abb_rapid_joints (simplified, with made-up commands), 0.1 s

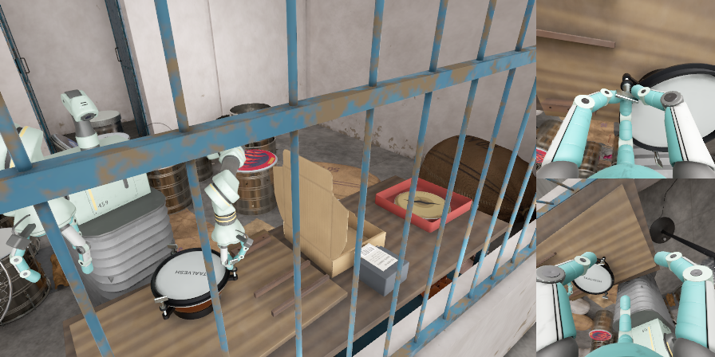R joints 130 28 -113 55 -111 137 -48, 560 -277 406, 0 1 -100, -94 -34 -1, 91, tips 0 -54 146, 47 27 147, -47 26 147. L joints 105 19 -107 75 -104 98 -41, 583 106 148, 0 0 -100, 45 -89 0, 10, tips 0 18 147, 7 -10 144, -7 -4 143. Torso joints 271. Base. Camera 1201 -371 822, -61 65 -46, 75 66 -6
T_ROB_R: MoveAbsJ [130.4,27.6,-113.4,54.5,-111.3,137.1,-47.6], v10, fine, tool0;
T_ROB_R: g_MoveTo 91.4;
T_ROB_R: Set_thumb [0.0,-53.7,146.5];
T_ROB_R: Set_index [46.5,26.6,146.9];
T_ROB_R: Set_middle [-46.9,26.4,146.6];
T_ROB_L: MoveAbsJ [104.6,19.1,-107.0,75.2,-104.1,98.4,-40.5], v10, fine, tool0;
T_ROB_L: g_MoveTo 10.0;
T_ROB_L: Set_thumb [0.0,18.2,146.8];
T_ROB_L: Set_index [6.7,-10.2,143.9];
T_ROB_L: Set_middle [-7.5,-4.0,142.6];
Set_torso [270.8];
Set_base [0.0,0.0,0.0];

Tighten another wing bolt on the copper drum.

T_ROB_R: MoveAbsJ [130.4,27.6,-113.4,54.6,-111.3,137.1,-47.5], v10, fine, tool0;
T_ROB_R: g_MoveTo 91.7;
T_ROB_R: Set_thumb [0.0,-53.8,146.5];
T_ROB_R: Set_index [47.0,26.6,146.8];
T_ROB_R: Set_middle [-46.7,26.2,146.6];
T_ROB_L: MoveAbsJ [104.4,18.9,-106.4,75.5,-104.6,98.9,-31.3], v30, fine, tool0;
T_ROB_L: g_MoveTo 9.5;
T_ROB_L: Set_thumb [0.0,12.8,144.6];
T_ROB_L: Set_index [10.8,-6.7,145.0];
T_ROB_L: Set_middle [-11.5,-6.6,144.6];
